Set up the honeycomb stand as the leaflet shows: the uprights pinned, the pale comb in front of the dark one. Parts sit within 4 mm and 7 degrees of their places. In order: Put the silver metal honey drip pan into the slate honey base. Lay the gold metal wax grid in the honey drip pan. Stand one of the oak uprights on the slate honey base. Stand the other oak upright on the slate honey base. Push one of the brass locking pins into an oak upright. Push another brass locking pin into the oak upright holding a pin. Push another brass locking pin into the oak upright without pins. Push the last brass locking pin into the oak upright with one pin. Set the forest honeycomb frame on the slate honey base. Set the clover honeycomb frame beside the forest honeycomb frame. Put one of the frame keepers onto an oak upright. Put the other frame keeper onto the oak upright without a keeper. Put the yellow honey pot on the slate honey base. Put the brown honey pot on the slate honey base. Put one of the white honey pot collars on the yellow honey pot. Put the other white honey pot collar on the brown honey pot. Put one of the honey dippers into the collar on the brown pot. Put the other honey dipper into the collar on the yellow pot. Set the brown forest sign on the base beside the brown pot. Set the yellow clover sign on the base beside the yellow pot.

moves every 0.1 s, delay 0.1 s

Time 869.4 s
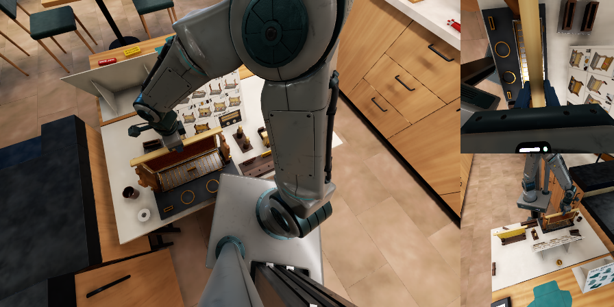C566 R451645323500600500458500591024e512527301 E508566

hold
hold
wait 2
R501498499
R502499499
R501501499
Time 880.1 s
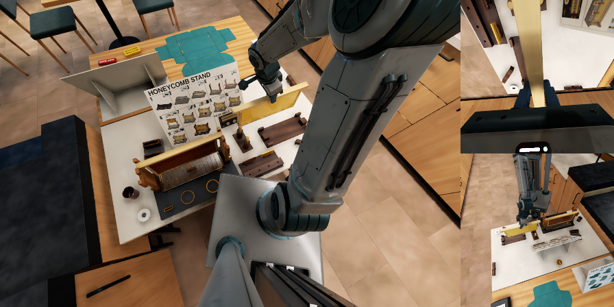C566 R537637374531594514459500591024e538524303 E508566

R450473488
R452474483
R453475479
R454476476
R455477473
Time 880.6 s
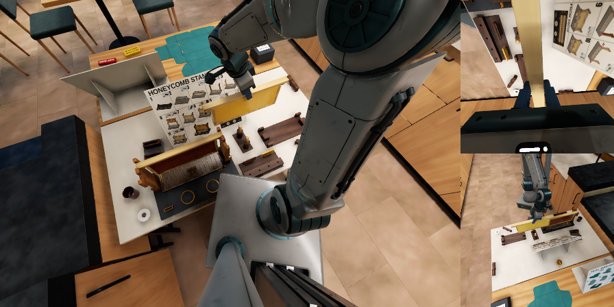C566 R514625367531594514459500591024e532521295 E508566

R457478469
R458479466
R460480464
R461482463
R462483461
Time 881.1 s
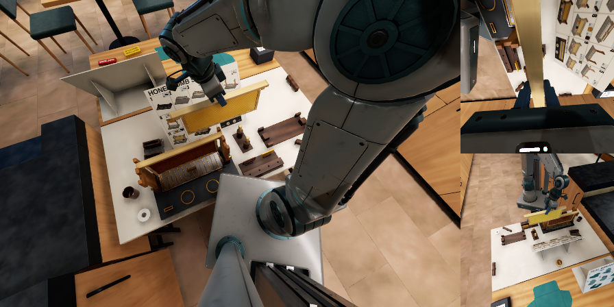C566 R489614349531594514459500591024e529519287 E508566

R462485460
R462488459
R462492459500500500500
R462500458
R464510459
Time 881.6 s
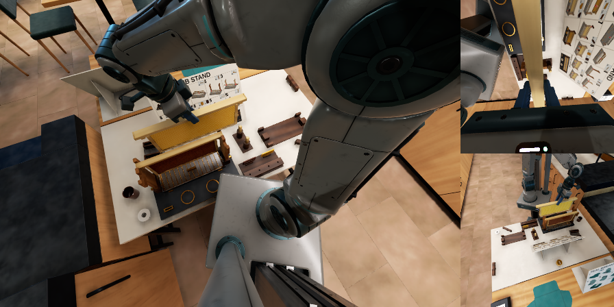C566 R471608330531594515459500591024e525519284 E508566

R470523465
R476536473
R486545484
R493546492
R499540497
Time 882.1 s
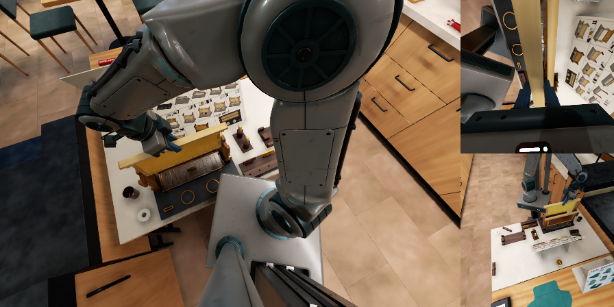C566 R457623314531594515459499591024e514523291 E508566

R501532499
R501524501
R501519500
R501515500
R501511500
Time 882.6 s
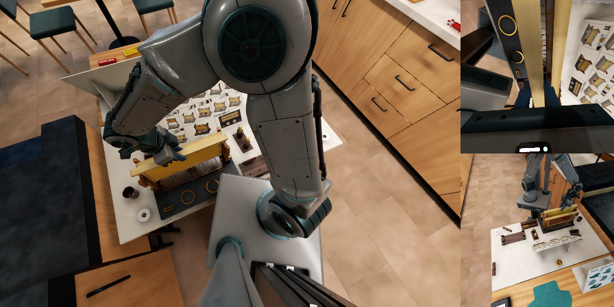C566 R457641313531594514459500591024e506528298 E508566

R500505500
hold
hold
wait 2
R501499499
R501501498
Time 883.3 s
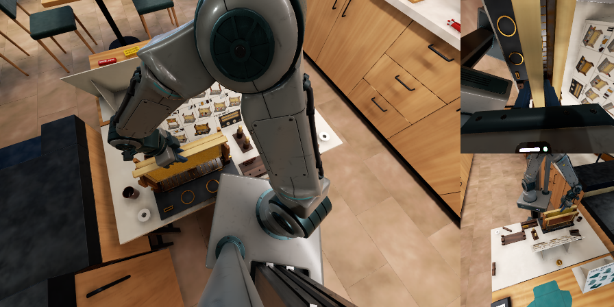C566 R457644313531594514459500591024e504530299 E508566

R501502498
R500503499
R500504500
R500504500
R500503500
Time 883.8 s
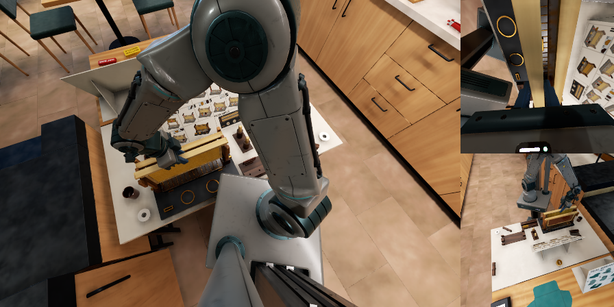C566 R457646313531594514459500591024e503531300 E508566

R501503500
R501504500
R500504499
R500504499
R500504500
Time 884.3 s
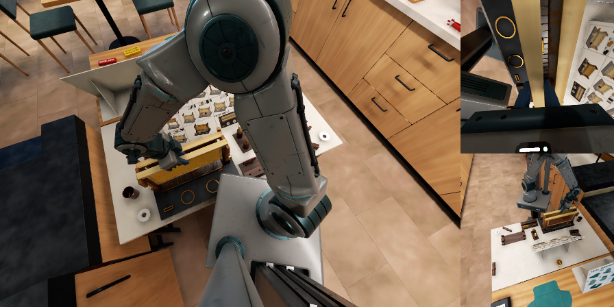C566 R457649312531594514459500591024e501532301 E508566

R501504500
R501503500
R500503500
R500503500
R500504499
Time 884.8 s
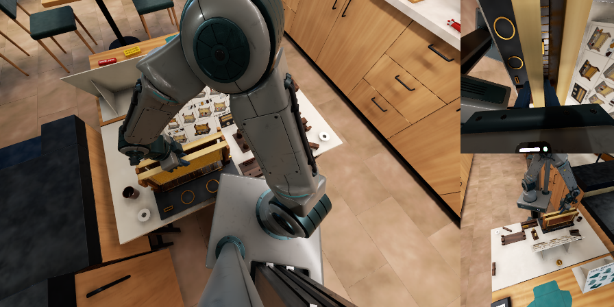C566 R457652313531594515459500591024e499533302 E508566

hold
hold
R500498500
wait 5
R501500500500500500510
hold
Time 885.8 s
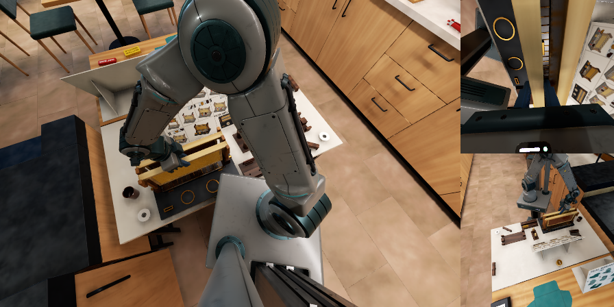C566 R457653313531594514459500591024e498534302 E508566

hold
hold
hold
hold
R500490500
R501480500
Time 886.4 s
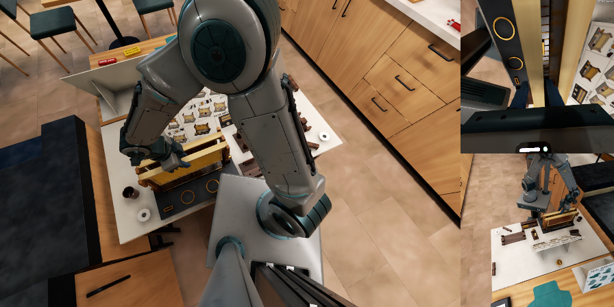C566 R457653313531594514459500591034e498534303 E508566

R508476504
R518478511
R531482519
R542485525500500500508
R548488528
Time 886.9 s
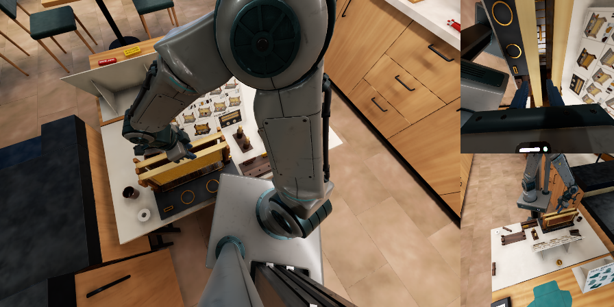C566 R466642318531594514459500591034e509527298 E508566

R549489530
R549491530
R550494528
R551501524500502500500
R551508521500504501500
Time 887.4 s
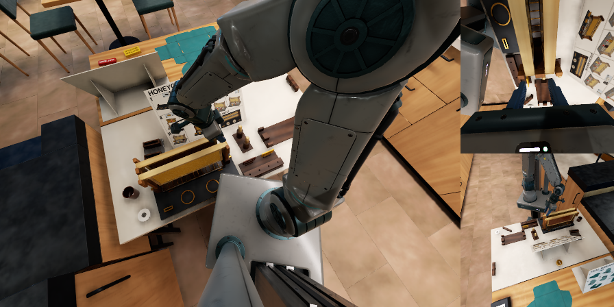C566 R492638333531594514459500591042e524521291 E508566

R551515517499508503500
R551520513498512505500
R551523510498515506500
R550523509499516507500
R550523508499516508500
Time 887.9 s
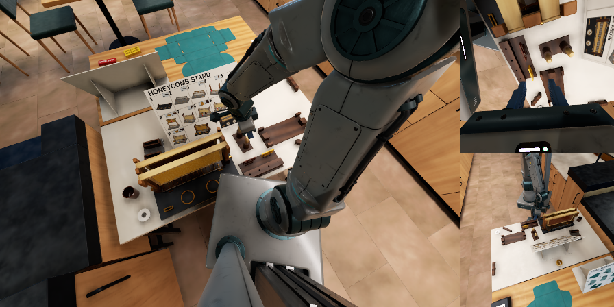C566 R519648341525597506477500597042e532520292 E508566

R550523507499516508500
R550523508500517508500
R550523507500517507500
R551522507501516507500
R551522507501516508500
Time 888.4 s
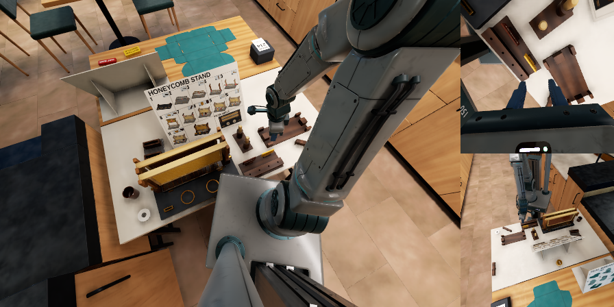C566 R545660345511599499507500600042e542524303 E508566

R551521507502515507500
R551521507502513506500
R551521507501509504500
R553520506501505502500
R553520506
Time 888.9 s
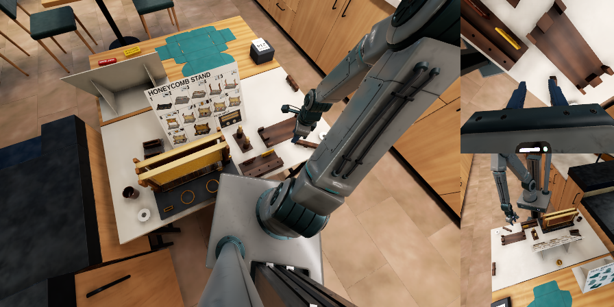C566 R569670348500600500528500596042e564532312 E508566

R550519505
R543518504
R534516503
R522513501
R512510501
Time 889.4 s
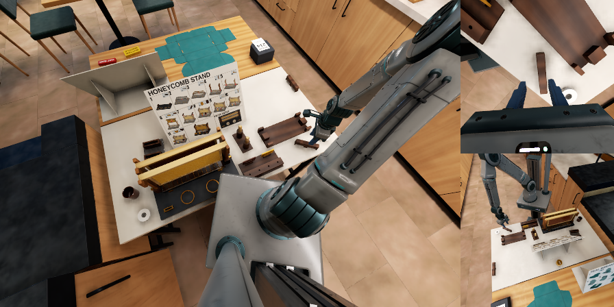C566 R594681351500600500530500595042e581541316 E508566

R505505501
R501502500
hold
hold
R498509503
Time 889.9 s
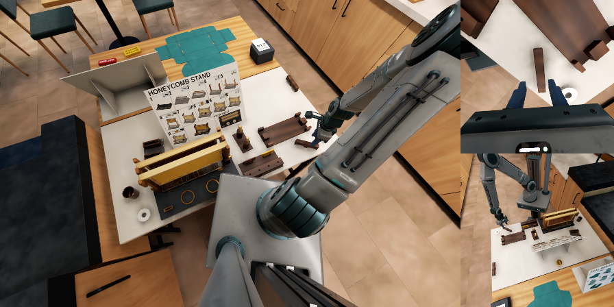C566 R596683351500600500530500596042e584544317 E508566

R497518506500499500500
R497523506
R499523504
R500522501
R500520501
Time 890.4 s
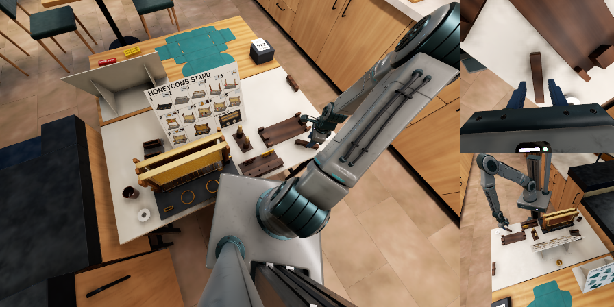C566 R595693353500600500529500596042e585550324 E508566

R500515500
R500510500
hold
hold
hold
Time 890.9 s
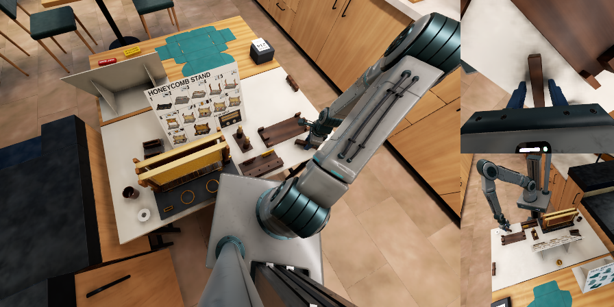C566 R595699353500600500529500596042e586556328 E508566

R500500500500500500470
hold
hold
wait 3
R500491500
R497481500
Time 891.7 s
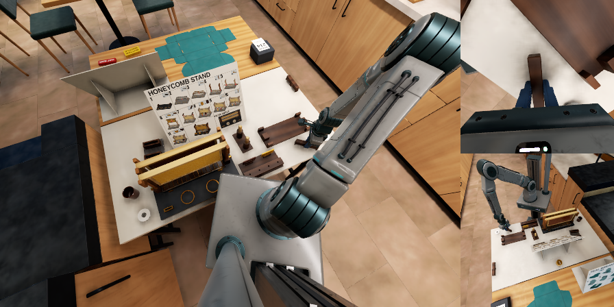C566 R595698353500600500529500596020e587556328 E508566

R486473501500501500500
R473470502499503500500
R460469503499507500500
R453470502500512500500
R451471502500516500500
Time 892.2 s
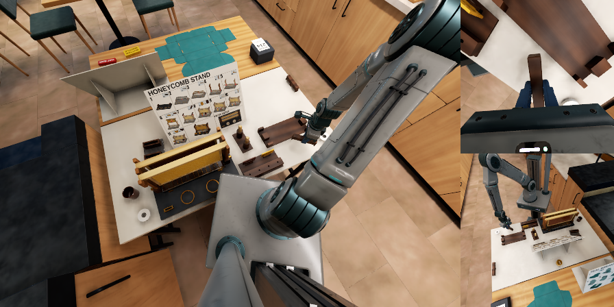C566 R585685354500600500534500594020e577545323 E508566

R450471501500518501500
R450472500499519501500
R450472499499519501500
R450472498500519500500
R450472497500519500500
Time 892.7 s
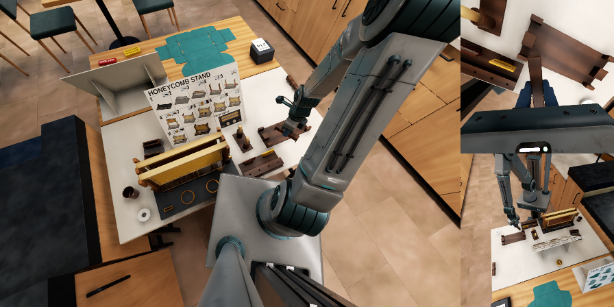C566 R559670354500600500562500579020e555532317 E508566

R449472496500518500500
R450473494500518501500
R450472493500518501500
R451472493499517501500
R451472491499513500500
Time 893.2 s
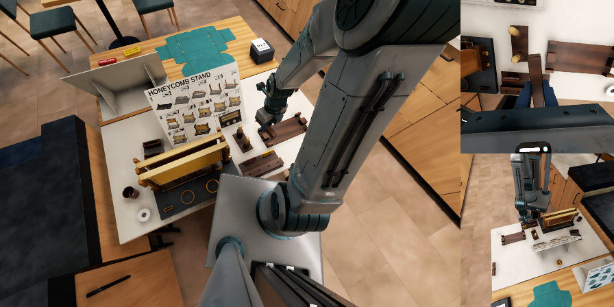C566 R535657352500600500583500556020e538524303 E508566

R450474488500508500500
R450476484500504500500
R451478481
R453480481
R455483480
